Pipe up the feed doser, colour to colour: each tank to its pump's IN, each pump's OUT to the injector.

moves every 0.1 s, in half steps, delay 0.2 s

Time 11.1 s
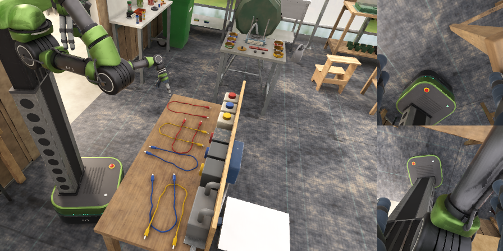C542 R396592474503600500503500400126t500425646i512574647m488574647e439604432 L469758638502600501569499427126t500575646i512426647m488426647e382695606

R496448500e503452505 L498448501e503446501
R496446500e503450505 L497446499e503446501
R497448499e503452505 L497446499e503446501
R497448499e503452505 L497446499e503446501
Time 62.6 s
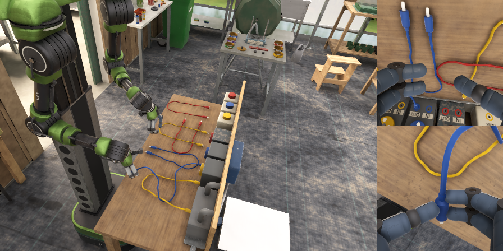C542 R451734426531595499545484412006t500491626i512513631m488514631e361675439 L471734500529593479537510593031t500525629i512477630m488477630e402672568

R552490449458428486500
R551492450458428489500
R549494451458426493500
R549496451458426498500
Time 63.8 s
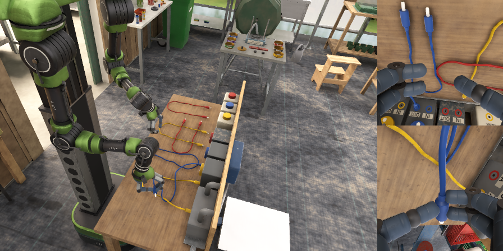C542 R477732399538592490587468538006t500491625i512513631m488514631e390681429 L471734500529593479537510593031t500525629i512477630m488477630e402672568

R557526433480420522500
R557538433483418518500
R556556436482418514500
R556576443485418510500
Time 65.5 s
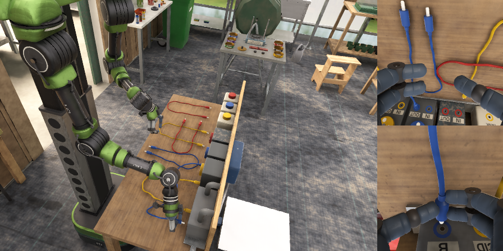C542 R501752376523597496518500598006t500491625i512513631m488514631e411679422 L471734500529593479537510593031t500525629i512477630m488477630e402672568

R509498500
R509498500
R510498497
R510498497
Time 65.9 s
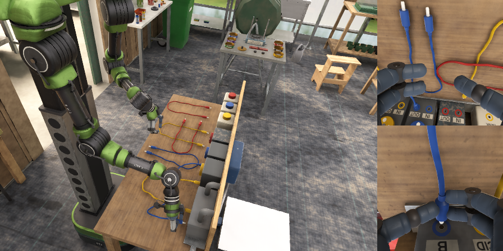C542 R503752376524597496518500598006t500491625i512513631m488514631e413679422 L471734500529593479537510593031t500525629i512477630m488477630e402672568

R510498497
R508500498
R510498497
R510498497
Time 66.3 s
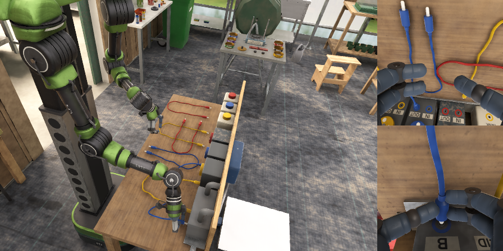C542 R505752376523597496518500598006t500491625i512513631m488514631e415678421 L471734500529593479537510593031t500525629i512477630m488477630e402672568

R510498497
R510498497
R512498498500500500500
R514496497
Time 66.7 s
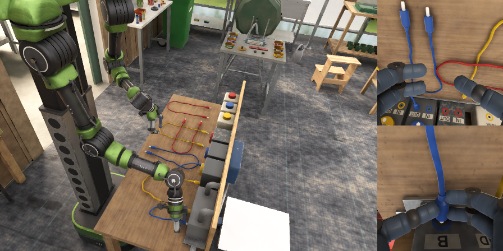C542 R506752375523597496518500598006t500491625i512513631m488514631e416678421 L471734500529593479537510593031t500525629i512477630m488477630e402672568

R516496496
R518496495
R518494495
R520494496
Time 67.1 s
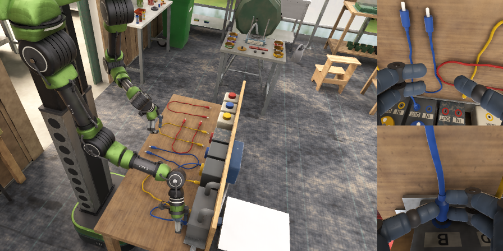C542 R507752375523597496518500598006t500491625i512513631m488514631e418677420 L471734500529593479537510593031t500525629i512477630m488477630e402672568

R524494494
R526494493
R530492493
R530492493
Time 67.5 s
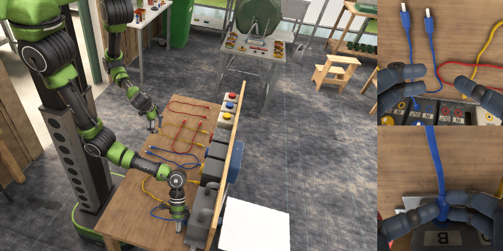C542 R508752375522597496518500598006t500491625i512513631m488514631e419677420 L470733501529593479537510593031t500525629i512477630m488477630e402672568

hold
hold
hold
R508496498
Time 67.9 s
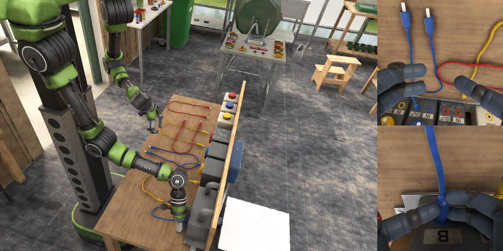C542 R509752374522597496518500598006t500491625i512513631m488514631e420677419 L470733501529593479537510593031t500525629i512477630m488477630e402672568

R496498502t500517488
R495498503t500511493i500488492m500487492
Rt500499500i500498497m500497496
Rt500490504i500505500m500505499
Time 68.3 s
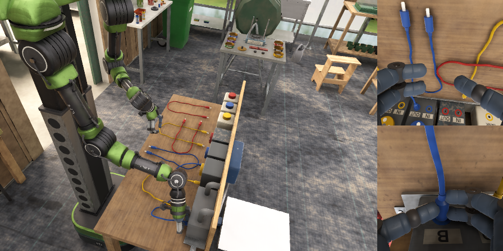C542 R509752374523597496518500598006t500491625i512513631m488514631e419677420 L471734500529593479536510593031t500525629i512477630m488477630e402672568

R498496501t500489504i500507500m500506500
Rt500489504i500507501m500507501
R496492502t500495502i500503501m500503501 L501500502
R481478508t500499500i500501500 L520500512
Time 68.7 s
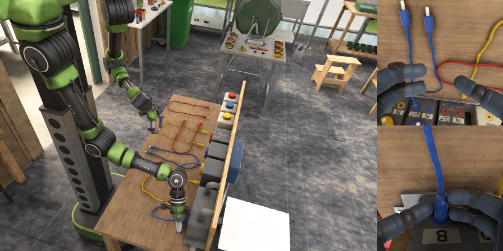C542 R509752375523597496518500598022t500480629i512519631m488519630e419677420 L471734500529593479536510593031t500525629i512477630m488477630e402672568

R463460515 L546502523503498501500
R434440529497500495500i500499500 L578502540506496499500
R413428544493500488500t500497500i500503500m500503500 L602504552511494494500
R397432566488500482500 L621504560513492491500
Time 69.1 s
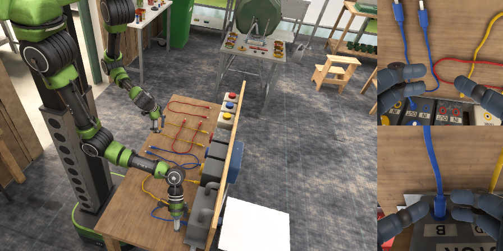C542 R504747377524597495518500598024t500479629i512520631m488520631e412679422 L478734504529594480536509593031t500525629i512477630m488477630e398673563

R392442582486502478500 L628504566514492488500
R393460600488502482500 L632506568515492490500
R396472607495500487500 L634508569512492493500
R401484612503498494500 L635514566509492500500
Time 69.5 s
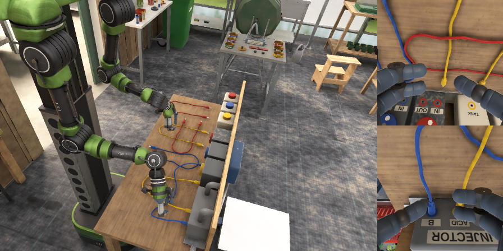C542 R487736389534593489519505598030t500476630i512523631m488523631e386681429 L498735514534593488532501595031t500525629i512477630m488477630e400677548

R405490614510498497500 L635520566505494509500
R407494615514498501500 L630528565503496514500
R408496617518496504500 L623534561500496518500
R408496617520496503500 L600536551500498513500
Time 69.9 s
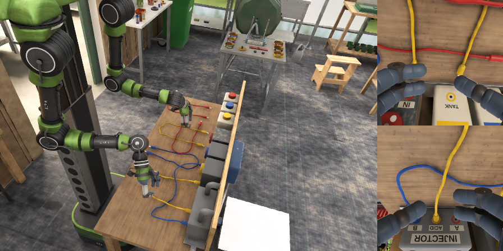C542 R469734411537593493519500598030t500476630i512523631m488523631e367677427 L523739526530595492529499596031t500525629i512477630m488477630e416681536

R413496612517496502500 L574534537500498509500
R424498595512498501500 L541522521
R439498573507498501500
R462500543 L504502503
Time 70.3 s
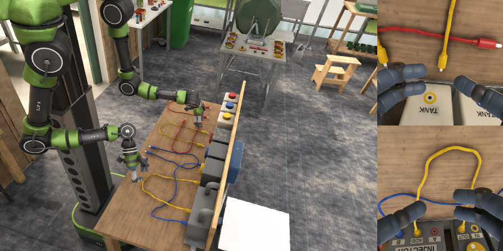C542 R455733429536593501517493598030t500476630i512523631m488523631e358673415 L535745532524597493528501596031t500525629i512477630m488477630e432681533

hold
hold
hold
hold
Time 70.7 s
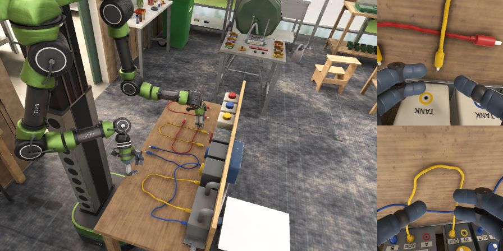C542 R452733432536593502517491598030t500476630i512523631m488523631e358672410 L536745532525597493528500596031t500525629i512477630m488477630e433681533

hold
hold
L505516497500502500500
L512534493
L520554491500504500500
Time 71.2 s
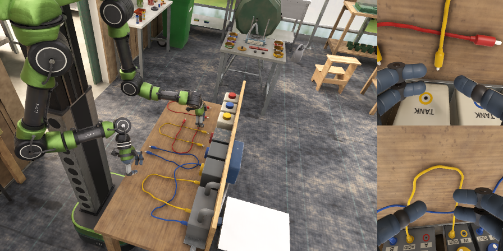C542 R452734433536593502516491598030t500476630i512523631m488523631e358672410 L536746532525597493528500596031t500525629i512477630m488477630e433681533

L522566490
L517566493
L509560495500502500500
L503546496
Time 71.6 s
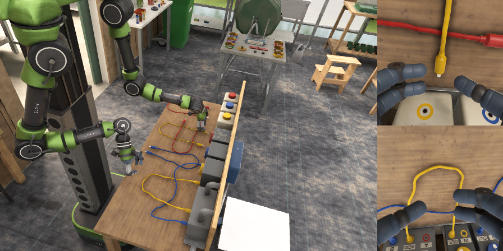C542 R452734433536593502516491598030t500476630i512523631m488523631e358672410 L540757531524597492529500596031t500525629i512477630m488477630e438680532

L499532498t500496500i500504500m500504500
L498518501i500505500m500505500
L498508501t500496500i500505500m500505500
L498504501t500496500i500505500m500505500
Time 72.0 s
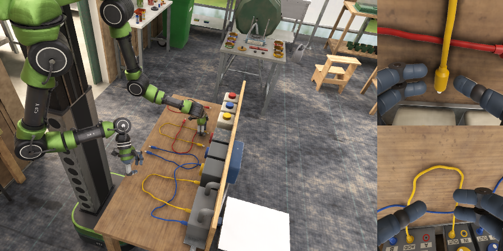C542 R452734433536593502516491598030t500476630i512523631m488523631e358672410 L540762530524597492530500595026t500522629i512479630m488479630e441679531

Lt500496500i500505500m500505500
L498502501t500496500i500505500m500505500
L498502501t500496500i500504500m500505500
L498502501t500496500i500504501m500505500
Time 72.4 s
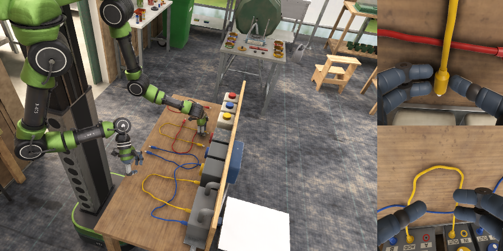C542 R452734432536593502516491598030t500476630i512523631m488523631e358672410 L540763530524597492530500595015t500517629i512485630m488485630e441679531

Lt500500501i500499501m500501500
Lt500492495i500505498m500506497
Lt500484488i500511494m500512492
Lt500479483i500516491m500517489
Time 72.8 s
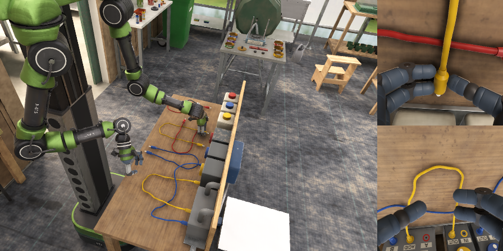C542 R452734432536593502516491598030t500476630i512523631m488523631e358672410 L540763530524597492530500595012t500515629i512487630m488487631e442679531

Lt500481486i500516491
Lt500483488i500517490m500517489
Lt500484490
L496490502
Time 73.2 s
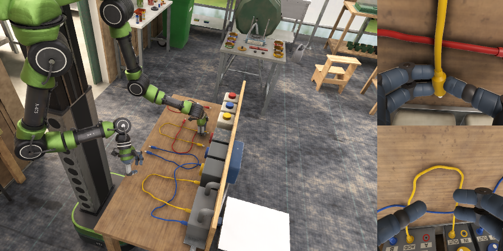C542 R452734432536593502516491598030t500476630i512523631m488523631e358672410 L540763530524597492530500595007t500512625i512487629m488488630e442679531

L496470500
L490444498501502497500t500485491i500516491m500517490
L484418495501508493500t500488494i500514493m500514492
L489424488500514491500t500490495i500513493m500513492
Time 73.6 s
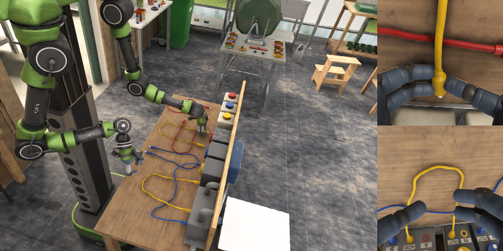C542 R452734433536593502516491598030t500476630i512523631m488523631e358672410 L540759530524597492530500595008t500512626i512487629m488488630e439680531

L507456478498516492500t500488494i500514492
L524494473497514495500t500486492i500515491m500515491
L537514476497510499500t500484489i500517489m500517489
L533518485t500483489
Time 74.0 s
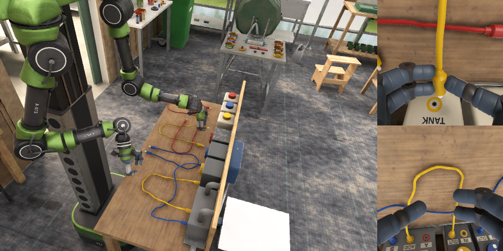C542 R452733433536593502516491598030t500476630i512523631m488523631e358672410 L540751527528595490538499593008t500513627i512487630m488488630e435680532

L520512491
Lt500484491i500516490
Lt500488494i500514492m500514492
Lt500489495i500513492m500513492
